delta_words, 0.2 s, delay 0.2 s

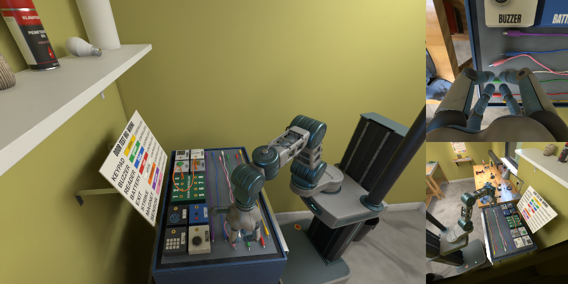R 89 640 382, 0 100 0, 65 0 76, 20, tips 0 -20 158, 19 0 157, 0 19 158, -19 0 157. Base. Camera 1676, -1 55 83, 100 1 0

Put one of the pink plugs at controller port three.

R left 13 down 14 away 1 ccw 9 open 1t500500500i500500500m500500500r500500500
